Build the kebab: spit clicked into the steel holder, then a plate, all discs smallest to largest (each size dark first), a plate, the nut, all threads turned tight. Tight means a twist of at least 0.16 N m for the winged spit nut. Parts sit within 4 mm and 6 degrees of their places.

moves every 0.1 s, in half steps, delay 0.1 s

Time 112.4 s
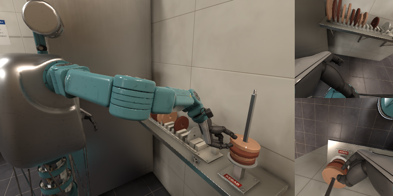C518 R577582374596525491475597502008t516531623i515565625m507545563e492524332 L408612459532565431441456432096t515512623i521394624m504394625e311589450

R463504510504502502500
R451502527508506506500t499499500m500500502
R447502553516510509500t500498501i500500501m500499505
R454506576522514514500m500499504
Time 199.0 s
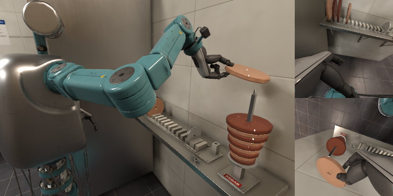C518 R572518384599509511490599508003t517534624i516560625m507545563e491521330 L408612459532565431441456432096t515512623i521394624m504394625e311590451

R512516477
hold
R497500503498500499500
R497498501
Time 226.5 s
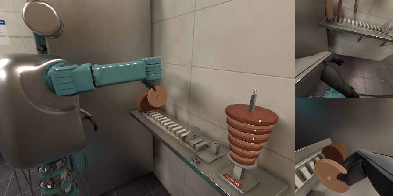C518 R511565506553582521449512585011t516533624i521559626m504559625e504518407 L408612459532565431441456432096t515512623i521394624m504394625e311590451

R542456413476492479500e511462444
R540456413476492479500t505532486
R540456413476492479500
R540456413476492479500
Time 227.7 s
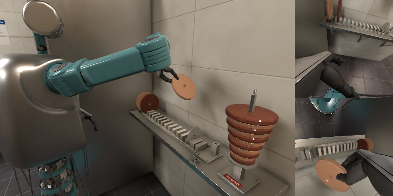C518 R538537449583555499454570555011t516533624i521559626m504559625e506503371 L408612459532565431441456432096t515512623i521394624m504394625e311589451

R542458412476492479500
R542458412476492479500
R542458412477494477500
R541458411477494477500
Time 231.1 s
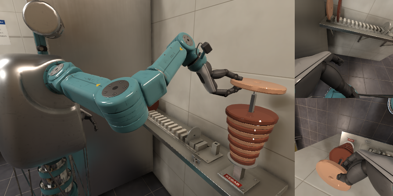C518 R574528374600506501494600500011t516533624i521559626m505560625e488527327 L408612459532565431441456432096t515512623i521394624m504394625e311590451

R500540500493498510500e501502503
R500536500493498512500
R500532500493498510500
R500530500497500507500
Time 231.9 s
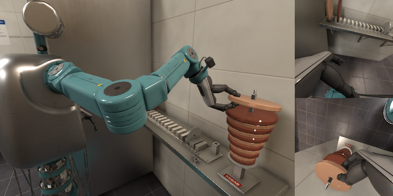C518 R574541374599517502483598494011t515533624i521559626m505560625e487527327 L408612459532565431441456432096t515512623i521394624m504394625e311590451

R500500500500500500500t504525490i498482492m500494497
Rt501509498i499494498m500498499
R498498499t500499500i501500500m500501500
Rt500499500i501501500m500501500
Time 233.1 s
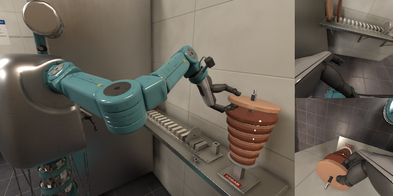C518 R574541374599517502483598494024t515528625i521567625m504567625e487527327 L408612459532565431441456432096t515512623i521394624m504394625e311590451

R498500499i500498499
R491504501
R483510499i500498500
R481516498i500498500m500498500
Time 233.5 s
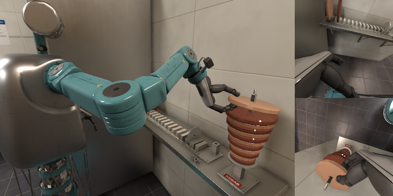C518 R573542374599517502483598494023t515528625i521567625m504567625e487528326 L408612459532565431441456432096t515512623i521394624m504394625e311590451

R483520499i500497500
R485522500
R485518500
R477512499
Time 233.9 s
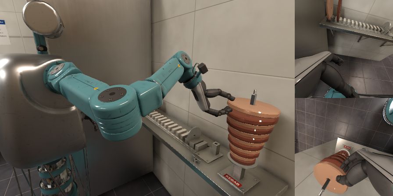C518 R569546373599517502483598494021t515528625i521565625m504564625e485530324 L408612459532565431441456432096t515512623i521394624m504394625e311590451

R466506503i501498500
R453504528503500503500i501500501
R446506555507500509500
R451512579512500514500i500501500
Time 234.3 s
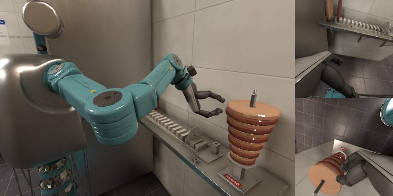C518 R561548377598518502482598496021t515528625i522564626m504565625e483531323 L408612459532565431441456432096t515512623i521394624m504394625e311590451

R456518592513500514500
R458520597513500514500
R457520599513500514500
R457520599513500514500
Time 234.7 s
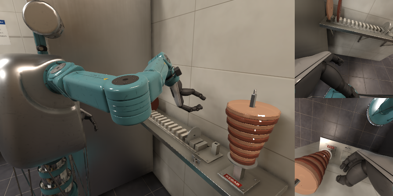C518 R551551397596528504472596505022t515528625i522565625m504565625e490524330 L408612459532565431441456432096t515512623i521394624m504394625e311590451

R459520600513500514500
R460518598513500514500e536456568
R458518597516500513500e531454570
R458518597516502513500
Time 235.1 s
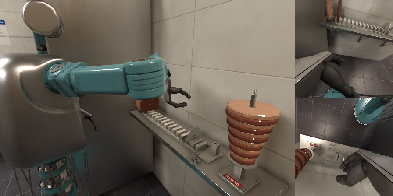C518 R542556418593537506463592514022t515528625i522565625m504565625e500516343 L408612459532565431441456432096t515512623i521394624m504394625e311589450

R458518597515502515500
R459518600517502516500
R458518597517502516500
R458518597517504516500
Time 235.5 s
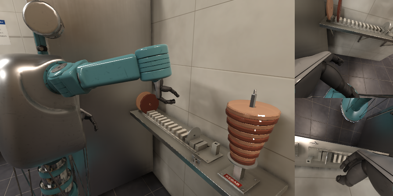C518 R533560439589546509454585525022t515528625i522565625m504565625e505508360 L408612459532565431441456432096t515512623i521394624m504394625e311590451

R460518598518506519500e508486582
R459518600520506519500
R458518597521508518500
R458518597521510518500
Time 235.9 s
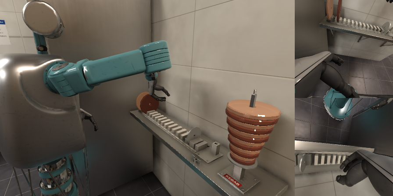C518 R524565460582556511445574538022t515528625i522565625m504565625e507506377 L408612459532565431441456432096t515512623i521394624m504394625e311590451

R458516597522510520500
R458516597524512521500
R458516597524514521500e489514571
R460516598523516523500e485514570
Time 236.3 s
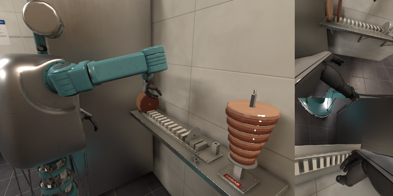C518 R515569481575565513440558554022t515528625i522565625m504565625e507509393 L408612459532565431441456432096t515512623i521394624m504394625e311590451

R461514596525516524500
R460514592525516522500
R461514590525518522500
R463514591525518524500
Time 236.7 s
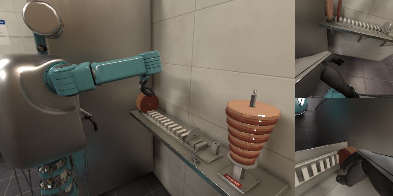C518 R505572501564575516439537570022t515528625i522565625m504565625e503513408 L408612459532565431441456432096t515512623i521394624m504394625e311590451

R463514591525518524500e473530558
R464514589525518522500e470528555
R465516587525518522500e466530553
R474524580523516518500
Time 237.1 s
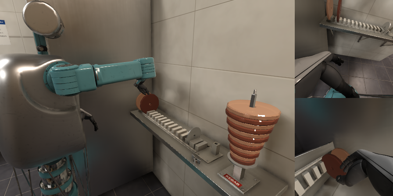C518 R497576521553582521446514583022t515528625i522565625m504565625e497519420 L408612459532565431441456432096t515512623i521394624m504394625e312590451

R486528568518512514500
R496520540512506507500
R501506513506502502500
R504498500
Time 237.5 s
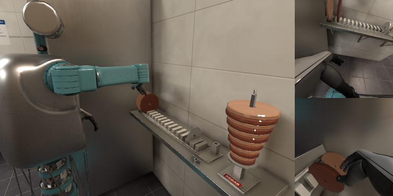C518 R493580532547584526451500587022t515528625i522565625m504565625e490526429 L408612459532565431441456432096t515512623i521394624m504394625e311590451

hold
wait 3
R503500499
hold
hold
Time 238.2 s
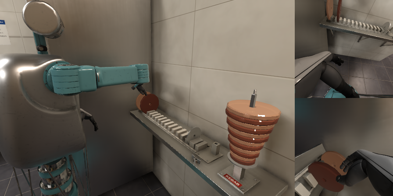C518 R493580532547584527451500587022t515528625i522565625m504565625e491527429 L408612459532565431441456432096t515512623i521394624m504394625e311590451

hold
R507514503
R515528506
R514532508
R512526507
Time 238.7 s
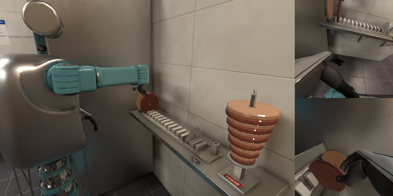C518 R495583533547584526451500587022t515528625i522565625m504565625e490529430 L408612459532565431441456432096t515512623i521394624m504394625e311590451

R510520507
R511518505
hold
hold
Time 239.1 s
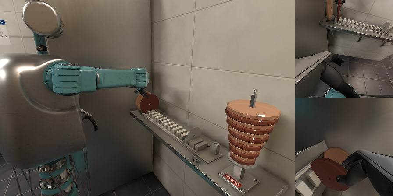C518 R498588534547584526451500587022t515528625i522565625m504565625e488532431 L408612459532565431441456432096t515512623i521394624m504394625e311590451

hold
R500500500
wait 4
R499502502t500506500i500496500m500495500
hold
Rt500506500i500495500m500495500
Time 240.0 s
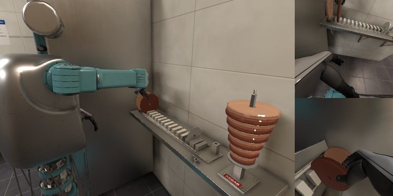C518 R498588534547584526451500587017t515530625i522563625m504563626e488532432 L408612459532565431441456432096t515512623i521394624m504394625e311590451

Rt500500499i500495500m500499500
Rt500508498i499496499m500497499
Rt502521493i499490496m500493497
Rt503532487i499483492m500490495
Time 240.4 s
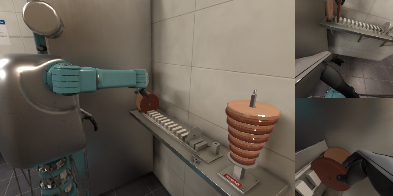C518 R498588535547584527451500587014t515531625i521560626m504561626e488532432 L408612459532565431441456432096t515512623i521394624m504394625e311590451

Rt504533485i499481491m501489494
Ri499480492m501488495
hold
hold
Rt503531486i496480491
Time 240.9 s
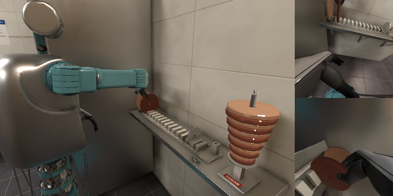C518 R498588535547584527451500587011t516534624i524560625m505561626e488532432 L408612459532565431441456432096t515512623i521394624m504394625e311590451

R500486500
R500456500
R500420500
R499394497e512442492
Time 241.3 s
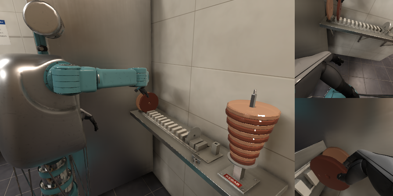C518 R498583535547584526451500587011t515534624i520560625m504561626e488531431 L408612459532565431441456432096t515512623i521394624m504394625e311590451

R507390483495500496500e514434487
R517402461489496491500e521434472
R529422438485494485500
R537442420480492481500
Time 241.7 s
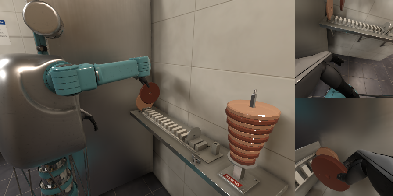C518 R500562529550583523450506586011t516534624i520561625m504560626e492518428 L408612459532565431441456432096t515512623i521394624m504394625e311590451

R541456409476492479500
R544460408475492478500
R544460408475492476500e523458442
R543460405475492476500e521458441
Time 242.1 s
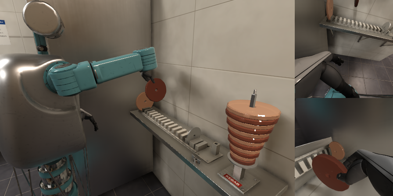C518 R509552510562578514447528580011t516534624i520561625m504560626e498509416 L408612459532565431441456432096t515512623i521394624m504394625e311590451

R543460405475492476500t501531486m500489494e516464442
R545462406475492478500e513468445
R545462406475492478500e510470446
R545460406474492476500e508474440
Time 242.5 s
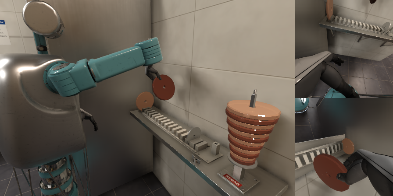C518 R519544490573568505449549570011t517534624i519561625m503559625e502502404 L408612459532565431441456432096t515512623i521394624m504394625e311590451

R543460405474492476500e506476441
R543462405475492476500e505480439
R545462406475492476500e503482438
R546462404474492476500t499531486m501490495
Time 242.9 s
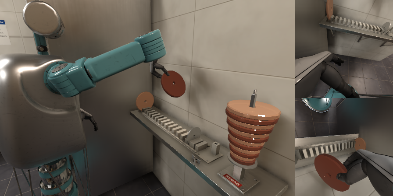C518 R528535470583556500454568557011t517534624i519561625m503559625e504497390 L408612459532565431441456432096t515512623i521394624m504394625e311590451

R546462404474494476500
R545462406475494478500
R545462406475492476500
R546462404474492476500e494500434
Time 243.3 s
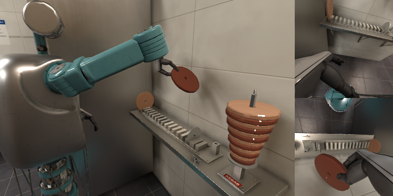C518 R538527450591541496464584541011t516533624i519561625m504559625e504495377 L408612459532565431441456432096t515512623i521394624m504394625e311590451

R546460404474492476500e491502435
R543460405475492476500e491510435
R543462405475492476500e489514434
R546462404475492476500t498531486
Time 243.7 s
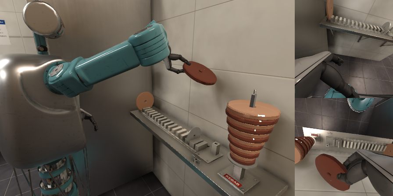C518 R548518430597525497476594523011t516533624i519561625m504559625e503497363 L408612459532565431441456432096t515512623i521394624m504394625e311590451

R546464404475494476500
R543468405477494477500
R543478410480494481500
R540494413485496485500
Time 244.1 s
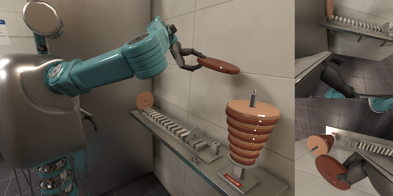C518 R558511410600510500490599506011t515533624i519560625m504559625e500503349 L408612459532565431441456432096t515512623i521394624m504394625e311590451

R537510418490498489500
R534520425
R534528432498500495500
R531532433
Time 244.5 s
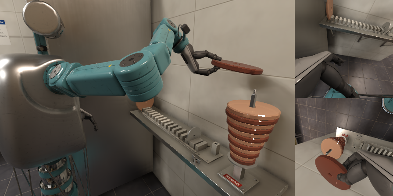C518 R566514393600504501496600500011t515533624i519560625m504559625e496514338 L408612459532565431441456432096t515512623i521394624m504394625e311590451

R531534433
R530534435t498532485m501491496
R524526449
R510512476
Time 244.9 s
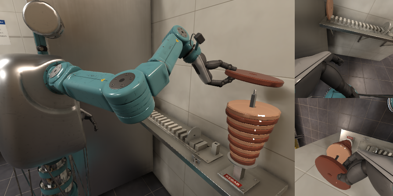C518 R573521379600504501496600500011t515533624i519560625m504560625e491523330 L408612459532565431441456432096t515512623i521394624m504394625e311590451

hold
hold
hold
hold
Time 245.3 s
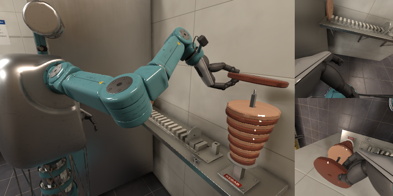C518 R573522377600503501497600499012t513533624i519560625m504561625e490525329 L408612459532565431441456432096t515512623i521394624m504394625e311590451

hold
hold
R498496499
hold
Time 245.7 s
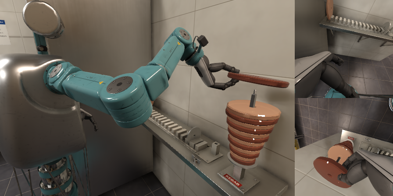C518 R573522377600504501496600499012t513533624i519560625m504561625e490525329 L408612459532565431441456432096t515512623i521394624m504394625e311590451

hold
R499498502499500497500
Rt502531486m501489496
R500500500
R502512496
